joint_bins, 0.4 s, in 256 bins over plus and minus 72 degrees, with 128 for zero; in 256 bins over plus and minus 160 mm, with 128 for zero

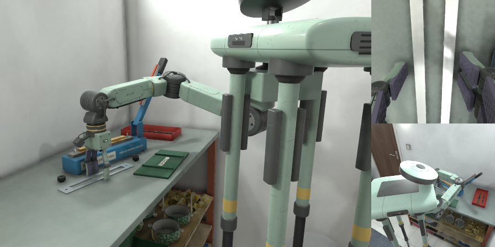R joints -32 106 -95 94 -75 85 -1, 328 527 19, 0 0 -100, 81 58 0, 62. Torso joints 599. Base. Camera -693 552 436, 92 -30 -24, -31 -95 1

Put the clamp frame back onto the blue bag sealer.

128 128 128 128 128 128 128 86 128 128 128 128
